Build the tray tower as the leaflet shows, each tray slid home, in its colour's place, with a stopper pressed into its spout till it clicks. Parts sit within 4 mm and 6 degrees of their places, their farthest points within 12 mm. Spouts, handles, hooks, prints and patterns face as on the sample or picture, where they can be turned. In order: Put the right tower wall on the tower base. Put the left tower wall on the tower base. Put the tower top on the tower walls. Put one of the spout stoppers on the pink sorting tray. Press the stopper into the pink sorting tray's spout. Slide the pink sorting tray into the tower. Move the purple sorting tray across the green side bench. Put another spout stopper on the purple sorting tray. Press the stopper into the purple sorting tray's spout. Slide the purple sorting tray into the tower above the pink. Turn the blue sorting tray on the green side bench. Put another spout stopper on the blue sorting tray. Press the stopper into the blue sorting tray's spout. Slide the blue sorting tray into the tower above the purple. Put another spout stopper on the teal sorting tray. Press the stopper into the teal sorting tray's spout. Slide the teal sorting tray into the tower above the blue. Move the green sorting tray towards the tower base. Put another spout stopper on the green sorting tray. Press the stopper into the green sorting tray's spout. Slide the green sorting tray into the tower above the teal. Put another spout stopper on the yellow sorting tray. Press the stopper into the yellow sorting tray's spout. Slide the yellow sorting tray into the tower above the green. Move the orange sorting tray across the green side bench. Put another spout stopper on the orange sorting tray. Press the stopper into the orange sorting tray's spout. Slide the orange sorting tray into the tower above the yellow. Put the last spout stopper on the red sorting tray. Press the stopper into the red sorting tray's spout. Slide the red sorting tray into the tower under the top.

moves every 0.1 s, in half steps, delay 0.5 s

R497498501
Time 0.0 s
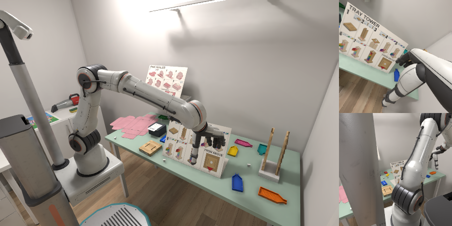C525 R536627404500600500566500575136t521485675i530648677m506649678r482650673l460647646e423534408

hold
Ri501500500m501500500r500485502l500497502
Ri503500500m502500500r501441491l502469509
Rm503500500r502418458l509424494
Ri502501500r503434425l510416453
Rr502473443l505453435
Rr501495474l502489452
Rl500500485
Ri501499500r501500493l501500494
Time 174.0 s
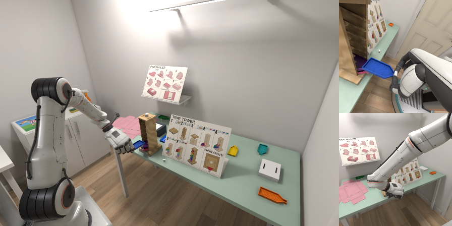C525 R425667460514597517578499438002t525549654i526583656m509564589r486561580l469559573e394540386

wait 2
R507502504502502497500
R511506512503504495500
R514504516
R515500517503502499500
R513498513
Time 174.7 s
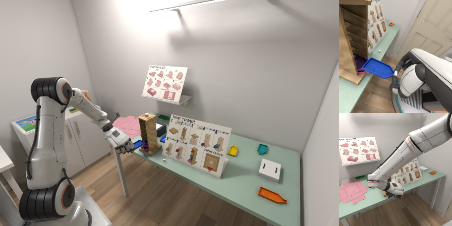C525 R425666460514597517578500438002t525549654i526583656m509564589r486561580l469559573e394540385

R510498511
R509498508
R510500506
R507498504
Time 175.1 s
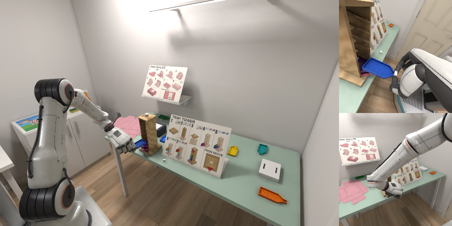C525 R428667463517597518577499436002t525549654i526583656m509564589r486561580l469559573e395542388

hold
hold
R499498497
R500498500
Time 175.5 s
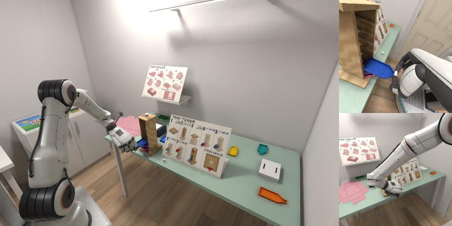C525 R430667466517597519577499436002t525549654i526583656m509564589r486561580l469559573e396543390

R511500512
R524500526
R532502536
R536500541
R532500536
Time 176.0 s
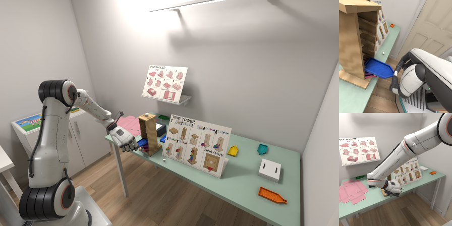C525 R431667467517597519577499436002t525549654i526583656m509564589r486561580l469559573e396544390

R525500528
R518500521t503514494
R515498514t502510496i501490495
R507500507500500500500t500504499i500496499
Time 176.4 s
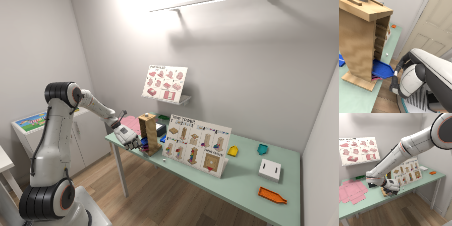C525 R436668473517597518577499436002t525549654i526583656m509564589r486561580l469559573e397547394

R502500501t500499500i500501500
R501498498
Rt500498499i500502499
Rt500498500i500502500
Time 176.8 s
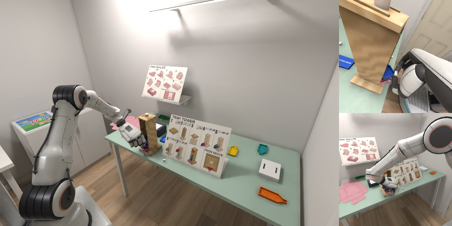C525 R441668480517597518577499436003t525549654i526583656m509564589r486561580l469559573e400551399

Rt500495500i500506500m500499502r500499502l500499502
Ri499505500m500499508r500496504l500500504
Rt500498500m500497510r500497509l500498504
R498498496t499499501i499501500m500499510r500500506l502496505
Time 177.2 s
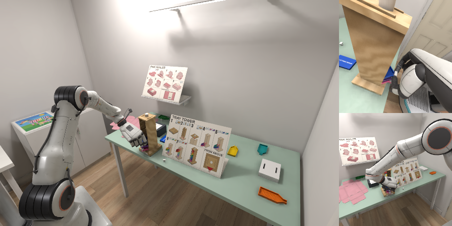C525 R442669481517597518577499436006t525547654i526585657m509564589r486561580l469559573e400552399

R491496485t499498501i499502500m500500507r500500504l501497505
R480494471m500500503r500499504l501500503
R472492459500496500500t500499500m500500503r500499504l501500503
R472494450500492500500
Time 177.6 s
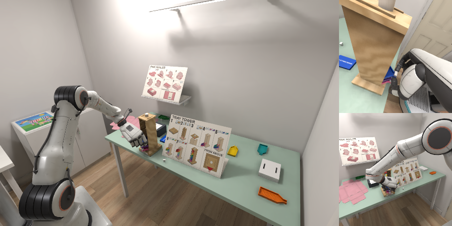C525 R442669481517597518577499436012t525543654i525590657m509562597r486557585l469558576e400552399

R493500446500486500500r500500503l500500503
R524506447499480502500m500501501
R560512450498474503500
R585514454498468503500
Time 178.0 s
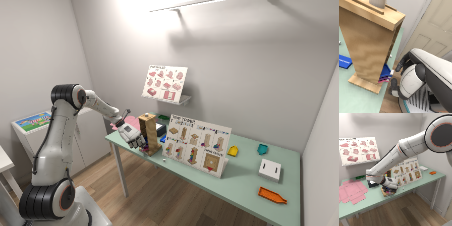C525 R438668475516597519577499437014t524541655i524593657m509561604r486557591l470556581e399548396

R597516462497464501500
R602516465497464501500
R602518469498464499500
R601520471498464499500
